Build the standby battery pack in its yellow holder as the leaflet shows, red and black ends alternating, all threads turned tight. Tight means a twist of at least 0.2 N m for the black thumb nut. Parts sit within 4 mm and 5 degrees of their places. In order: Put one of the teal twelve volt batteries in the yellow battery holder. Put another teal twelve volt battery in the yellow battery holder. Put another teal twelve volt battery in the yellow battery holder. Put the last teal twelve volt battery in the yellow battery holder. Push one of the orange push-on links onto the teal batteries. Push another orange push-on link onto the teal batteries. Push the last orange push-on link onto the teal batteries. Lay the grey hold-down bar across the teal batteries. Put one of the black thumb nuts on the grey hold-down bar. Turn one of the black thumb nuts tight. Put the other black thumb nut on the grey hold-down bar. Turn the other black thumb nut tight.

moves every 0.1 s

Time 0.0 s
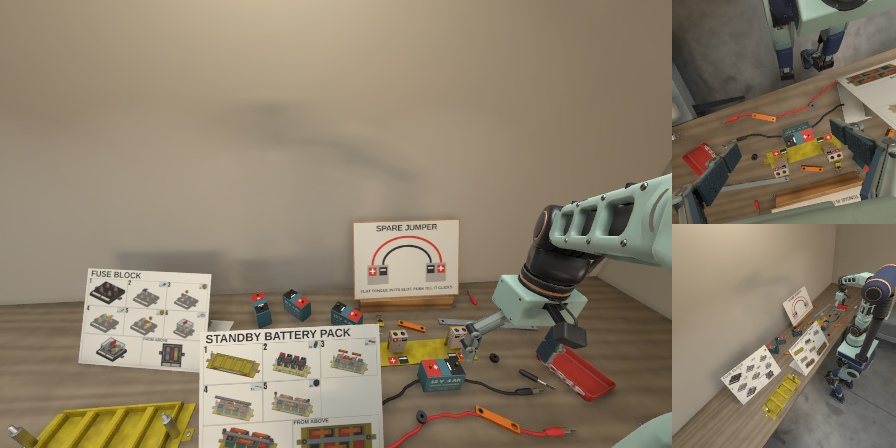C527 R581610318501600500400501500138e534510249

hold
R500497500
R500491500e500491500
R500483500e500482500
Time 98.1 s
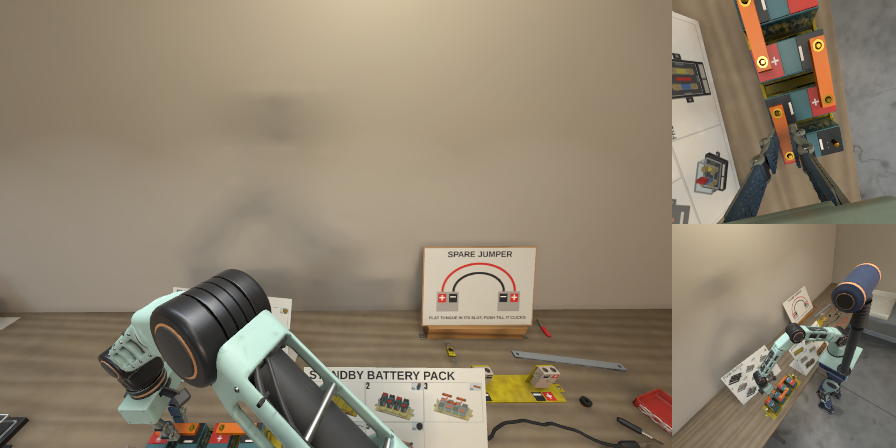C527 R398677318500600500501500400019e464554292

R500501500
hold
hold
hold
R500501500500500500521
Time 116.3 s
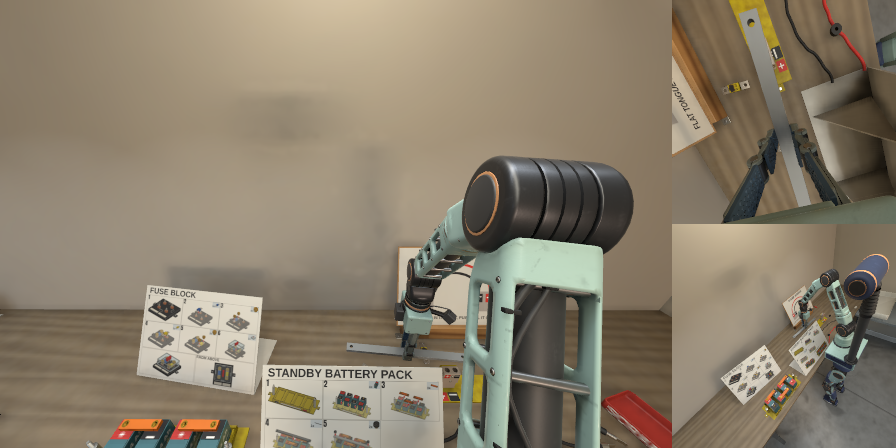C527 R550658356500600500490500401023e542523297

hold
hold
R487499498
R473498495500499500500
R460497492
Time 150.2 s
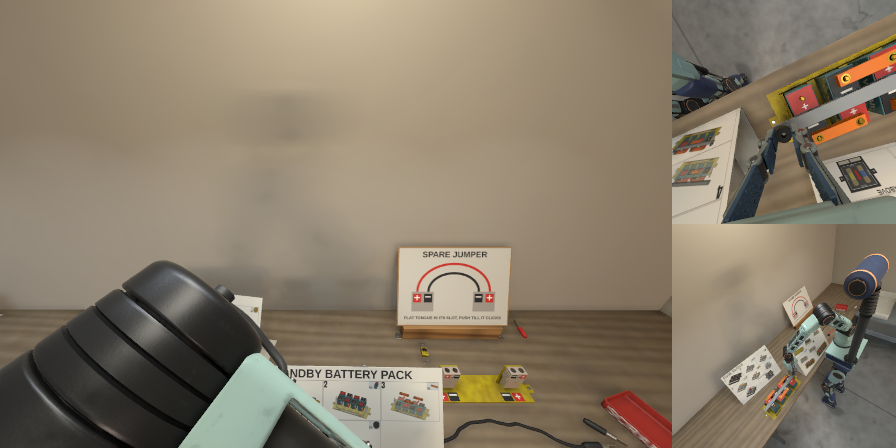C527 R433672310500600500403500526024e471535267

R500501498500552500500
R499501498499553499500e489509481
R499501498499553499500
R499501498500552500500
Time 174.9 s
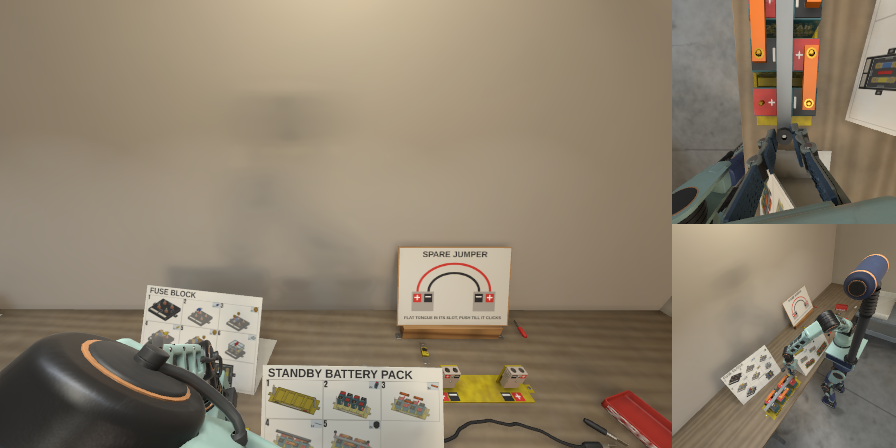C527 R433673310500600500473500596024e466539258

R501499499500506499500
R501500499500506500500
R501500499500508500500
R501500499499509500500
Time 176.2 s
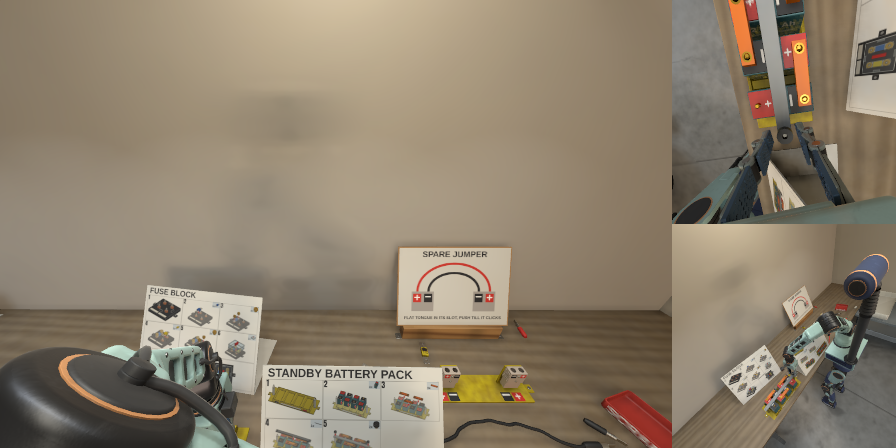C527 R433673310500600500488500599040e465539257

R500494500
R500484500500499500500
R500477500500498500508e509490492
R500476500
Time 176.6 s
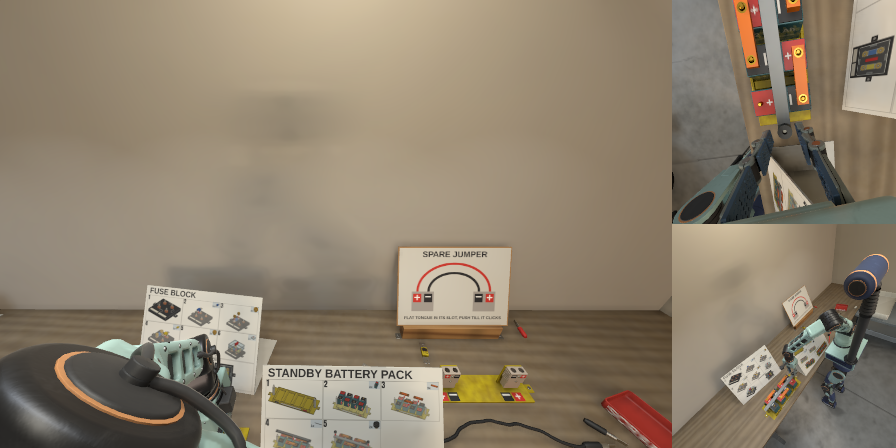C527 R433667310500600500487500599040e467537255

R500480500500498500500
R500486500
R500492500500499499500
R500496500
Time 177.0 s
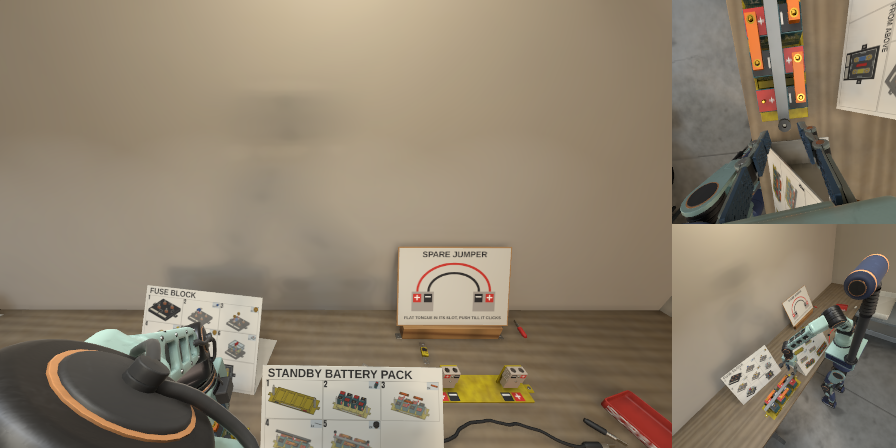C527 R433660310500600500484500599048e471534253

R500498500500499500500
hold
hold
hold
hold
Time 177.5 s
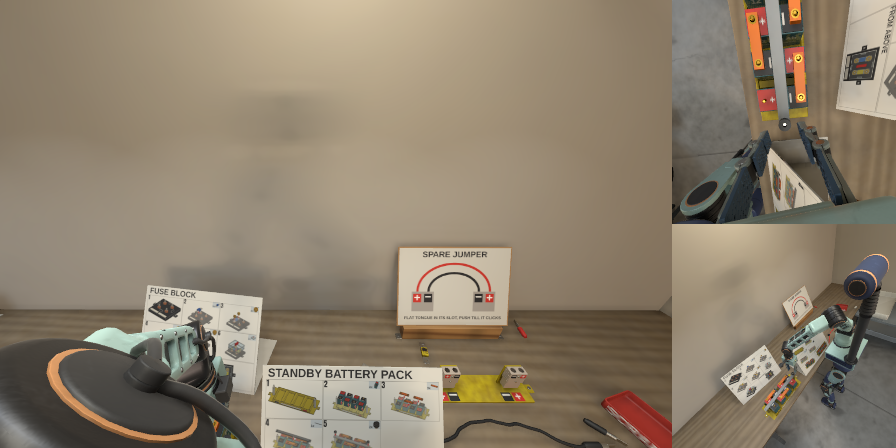C527 R433660310500600500484500599048e471533253

B500503500
B499507500
R499500500 B499513500
B498518500
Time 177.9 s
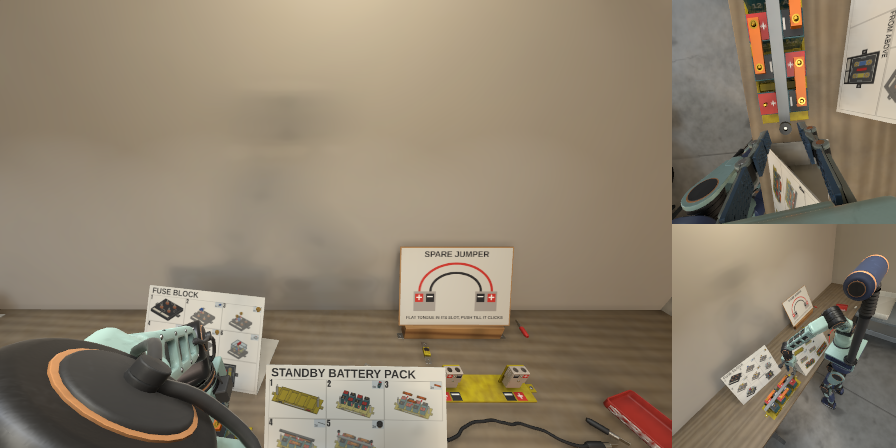C527 R433660310500600500484500599048e471533253

B498523500
B497527500
B497529500
B497532500
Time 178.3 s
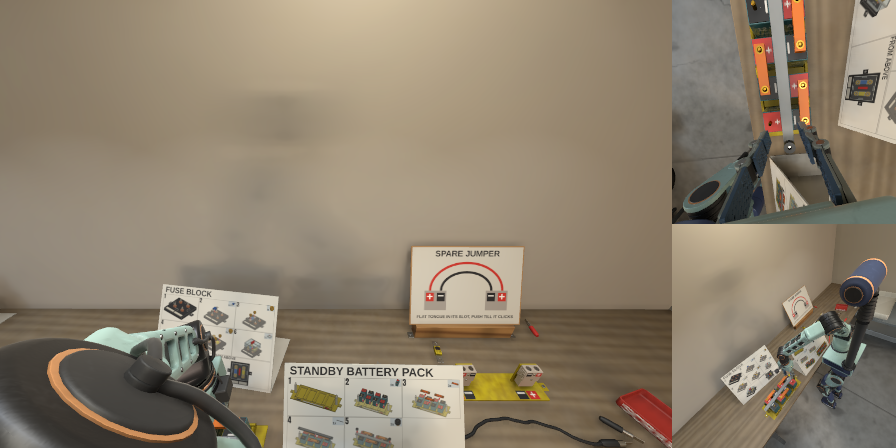C527 R433660310500600500484500599048e469533253

B497534500
B496536500
B496536500
B497535500
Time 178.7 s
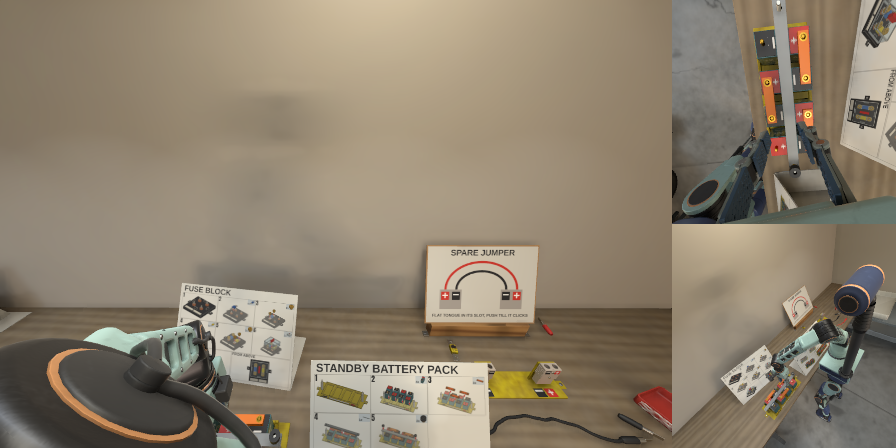C527 R433660310500600501484500599048e471533253

B497534500
B497533500
B497530501
B497526501
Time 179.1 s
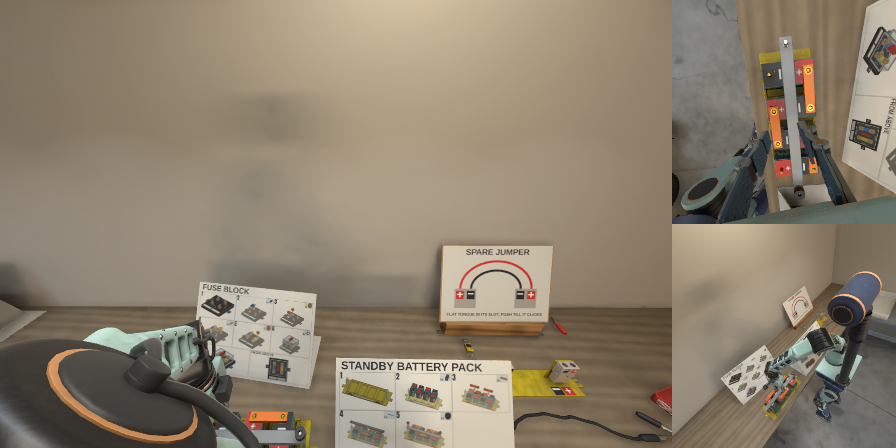C527 R433660310500600500484500599048e471533253

B497522500
B498518500
B499513500
B500508500
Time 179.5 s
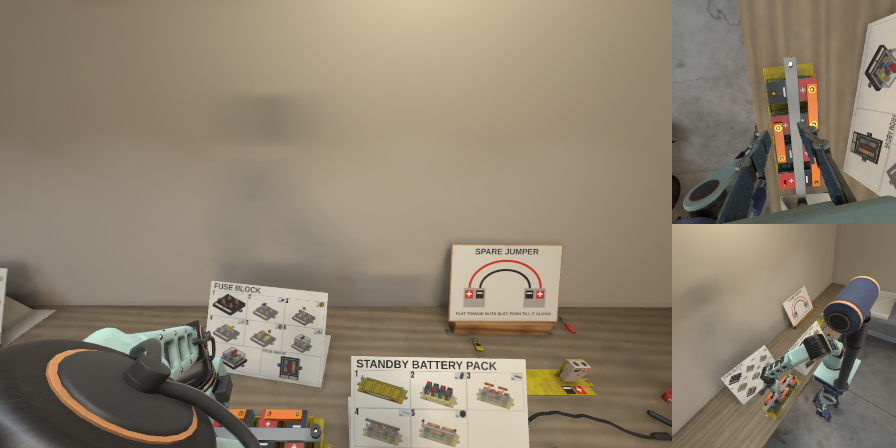C527 R433660310500600501484500599048e471533253

hold
hold
R502499501
R509493504501499500500
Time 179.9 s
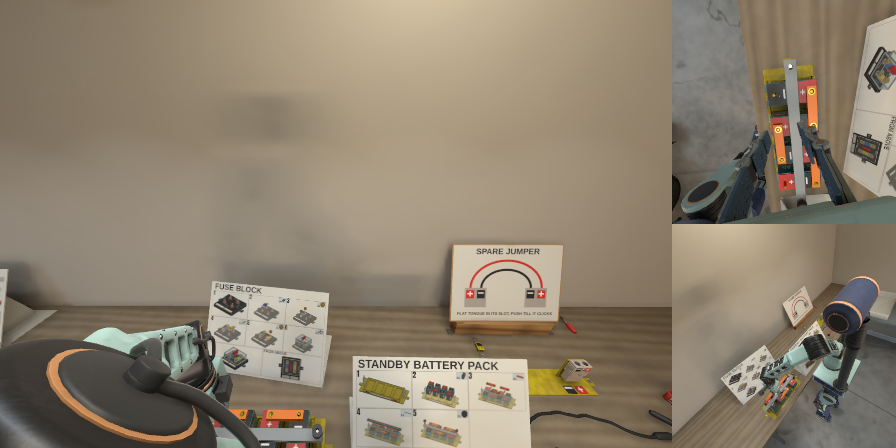C527 R433660310500600500484500599048e471533253

R519486508501498500500
R531480511500497500500
R540476515500497500500
R543474517500497500500
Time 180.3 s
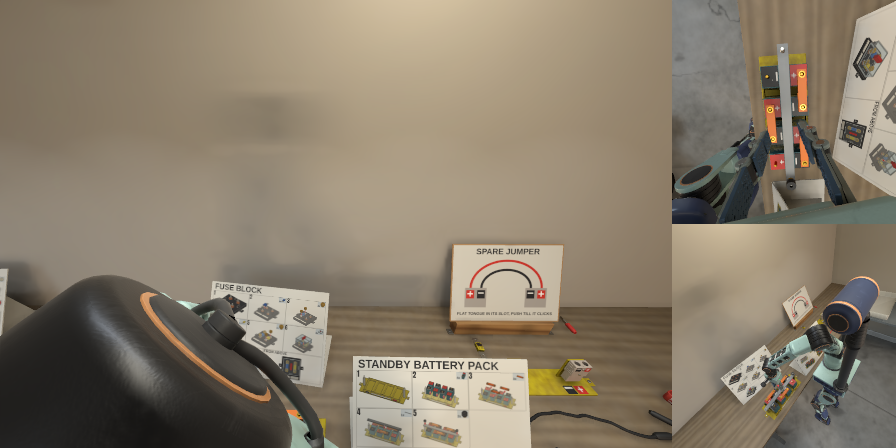C527 R446651315500600502480498598048e481525255

R543474517500497499500
R543474517499496499500
R543474516499496499500
R544474517500497499500
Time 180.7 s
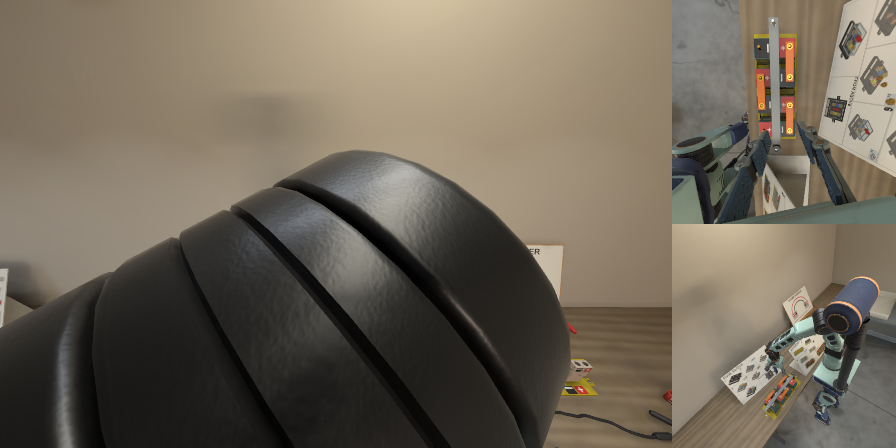C527 R462641321499600501475499597048e498517258

R544475517500497499500
R543476516500497499500e533491503
R545476516500496499500
R546480514499496499500
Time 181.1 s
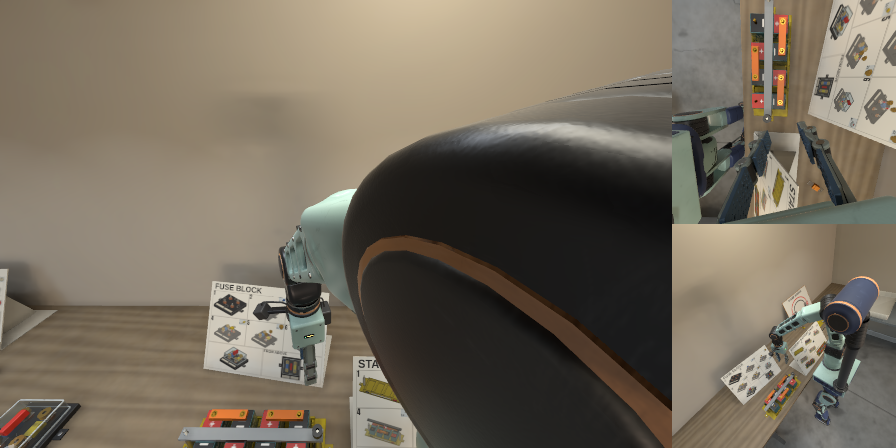C527 R484628329499600501469499595048e515512260

R548482514499496499500
R549486513500496499500
R550489511500496499500
R551492510500496499500
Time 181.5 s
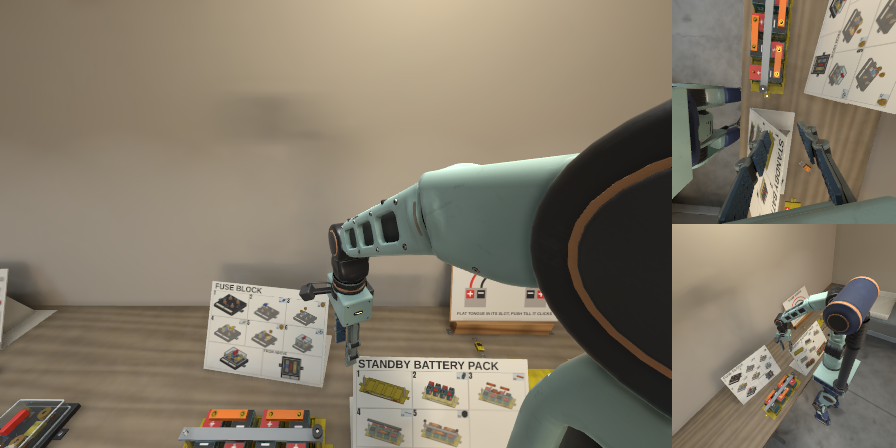C527 R506622335499600500463500593048e531511261

R550495509500496499500e528501499
R551498508500496499500
R553500506500496499500
R553502504501496499500e518502498
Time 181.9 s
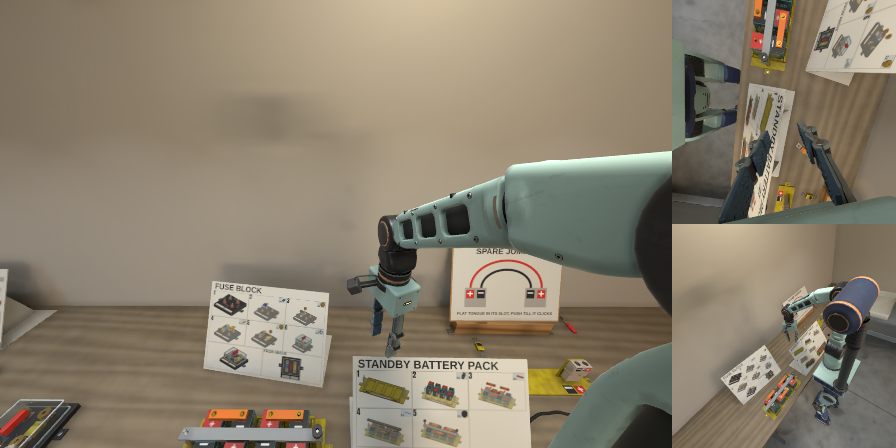C527 R529621338499600500458500591048e542511260

R552502503501496499500e521503498
R553502501500496499500e522504497
R553502498500496499500e524505495
R552501496501496499500
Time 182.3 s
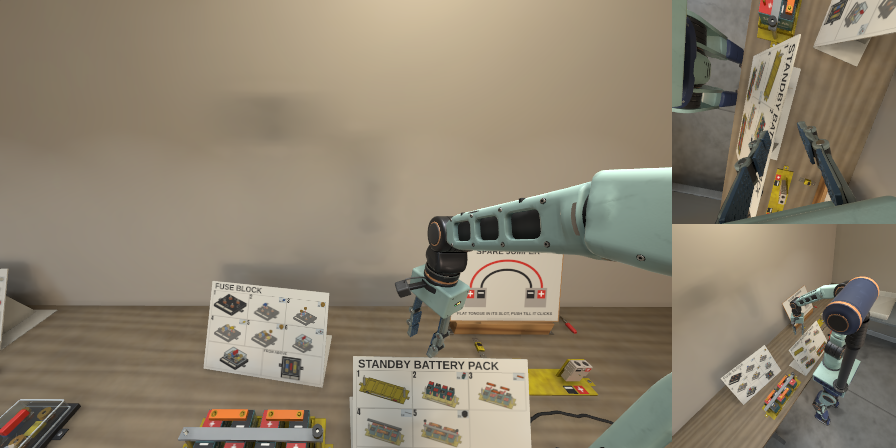C527 R553622338499600500452500588048e553513258

R551501493501496499500
R552501491500497499500
R552500489500497499500
R550500487501496499500
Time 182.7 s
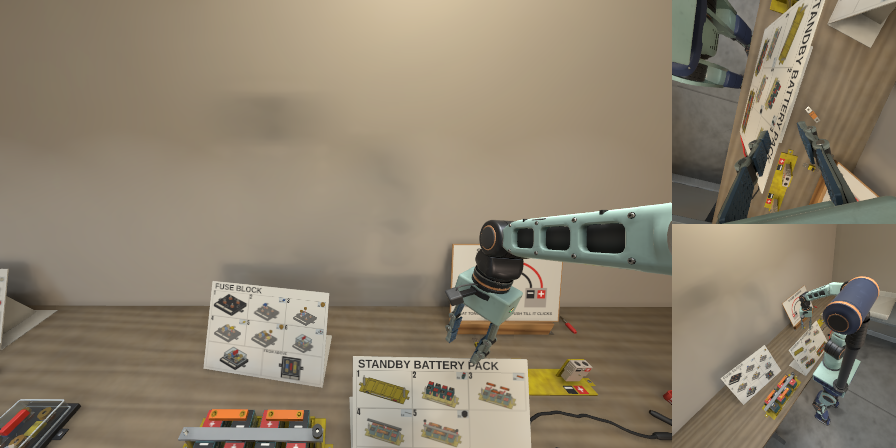C527 R573622335499600501448499585048e563516254

R550499485501497499500
R550499484501497499500
R550499484501497499500
R550500483500497499500
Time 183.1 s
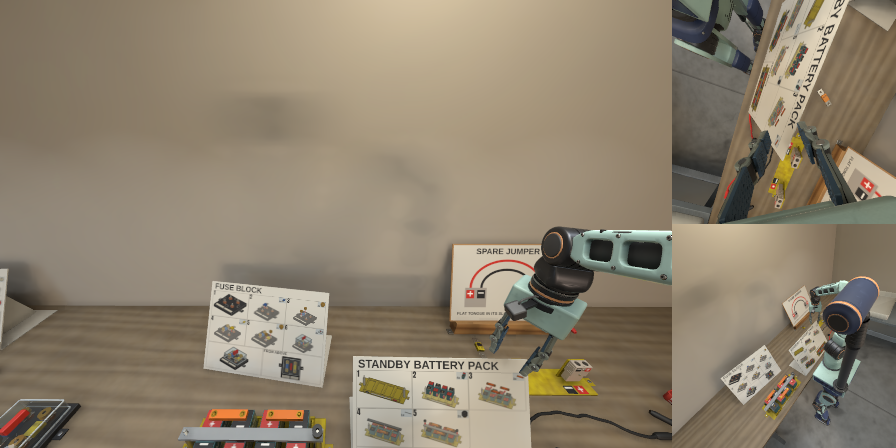C527 R599621327500600502443498582048e572520247

R549501484500497500500
R548506485500496500500
R546514485500496499500
R538526487500496498500
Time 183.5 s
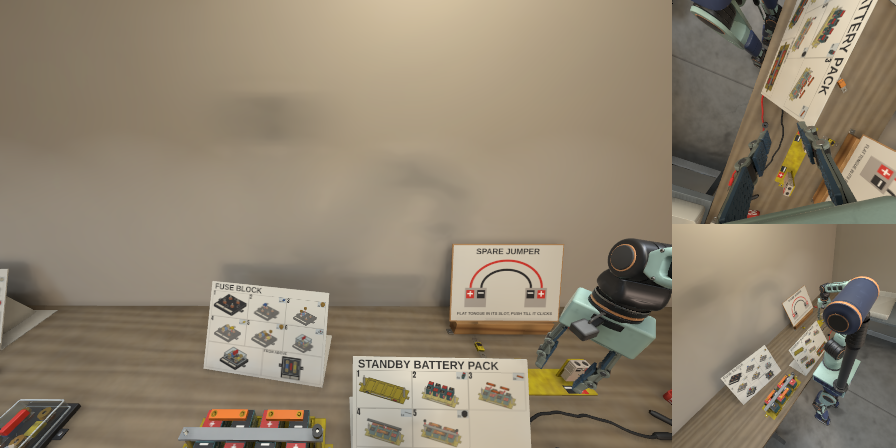C527 R618623320499600502439497579048e584528243

R530538491500497499500
R522546494500497499500
R516550496500497499500
R512550497499497499500
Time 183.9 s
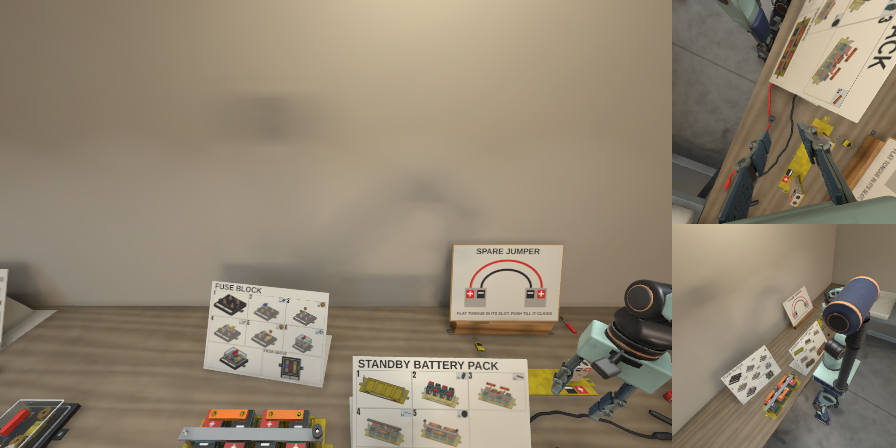C527 R631644316499600502434498575048e595538243

R512551497499497499500
R513551497500497499500
R513550497500497499500
R511544498500497499500
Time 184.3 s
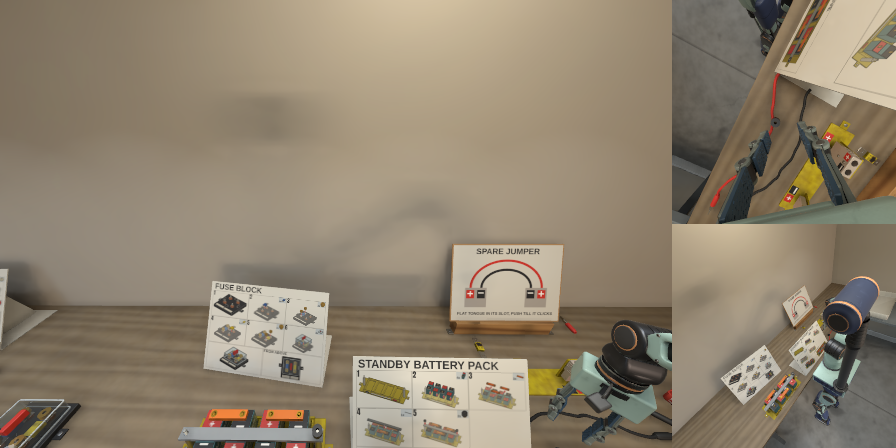C527 R637666314499600500431499572048e606550246

R508538498500498499500
R506527498500499499500
R504516499500499499500
R502508499
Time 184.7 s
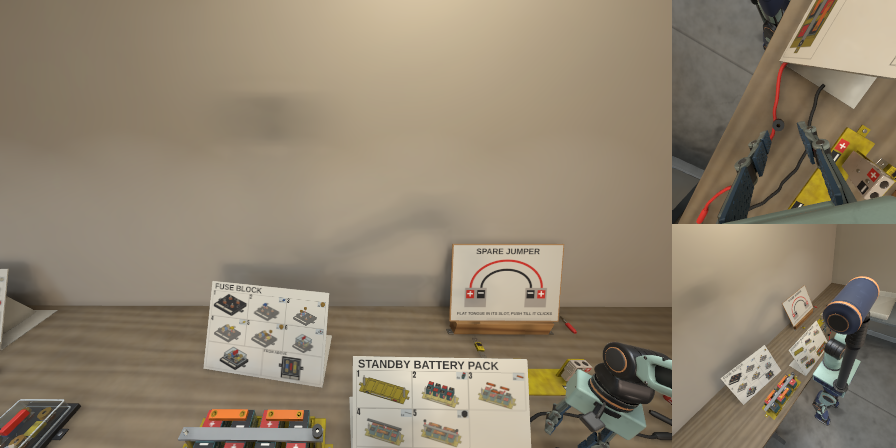C527 R640679313500600500429500570048e611558248

R501504499
hold
hold
hold
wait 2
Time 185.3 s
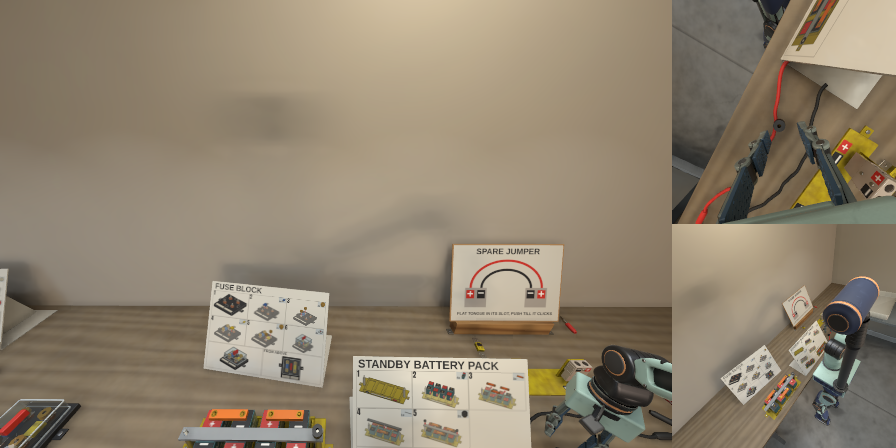C527 R640680313500600500429500570048e611558249

R504511498
R506522496
R505526496
R503523498
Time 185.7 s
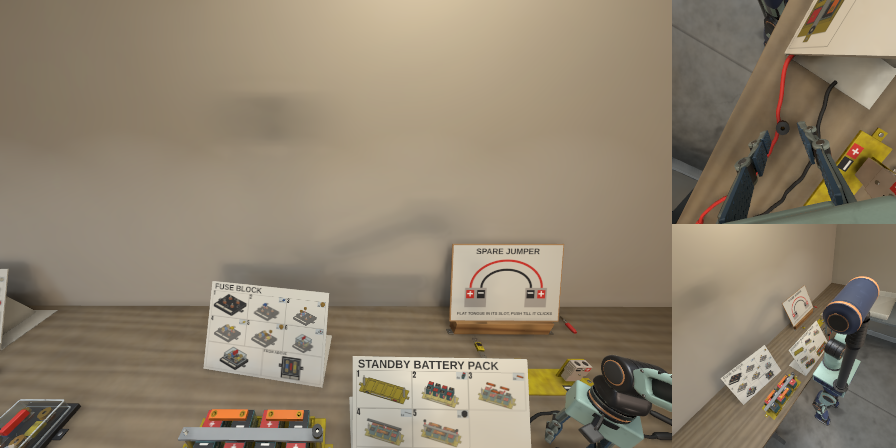C527 R642688311500600500429500570048e613564249

R501518500
R500513500
R500507499
R500504500
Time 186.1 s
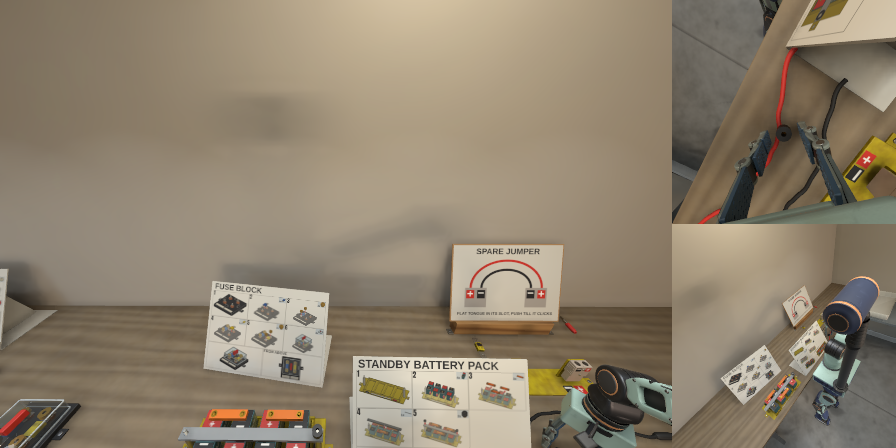C527 R643694311500600500429500570048e615567250

hold
hold
R500500500500500500465
hold
